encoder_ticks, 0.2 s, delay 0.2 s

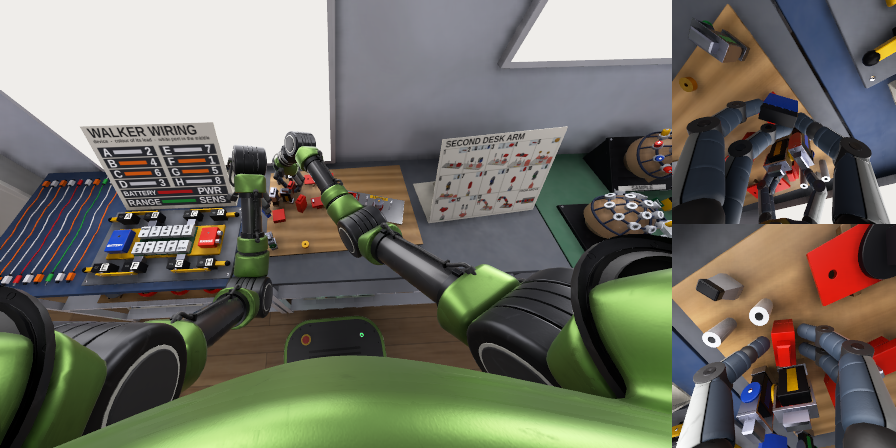R joints -26 45 53 29 -69 133, 678 127 761, 0 0 -100, -34 -94 0, 30, tips 0 -24 145, 12 23 147, -12 23 146. L joints -6 18 109 -27 -105 -140, 553 210 820, -10 -8 -99, 67 73 -13, 14, tips 0 18 143, 12 -30 147, -12 3 143. Torso joints 475. Base. Camera 100 -4 1463, 49 -4 -87, -8 -100 0
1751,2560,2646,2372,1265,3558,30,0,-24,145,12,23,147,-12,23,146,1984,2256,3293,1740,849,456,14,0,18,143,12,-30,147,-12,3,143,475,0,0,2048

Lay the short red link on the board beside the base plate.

1749,2557,2653,2372,1265,3560,18,0,-19,145,12,15,147,-12,17,146,1984,2256,3293,1740,849,456,0,0,-8,130,12,10,127,-12,2,144,475,0,0,2048
